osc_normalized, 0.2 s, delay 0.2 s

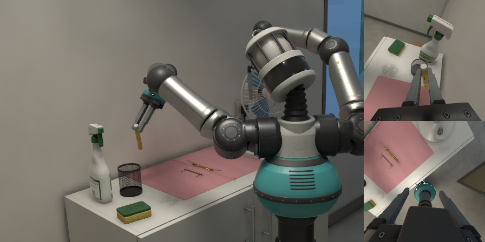R 398 45 310, 0 0 -100, 0 -100 0, 80. L 335 495 227, -44 47 -76, 46 85 26, 15. Camera -1286 226 665, 97 7 -25, 5 -100 -5

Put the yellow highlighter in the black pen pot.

[0.000, 0.000, 0.000, 0.000, 0.000, 0.000, -1.00, -0.090, 0.076, -0.004, -0.021, 0.161, -0.154, 0.77]
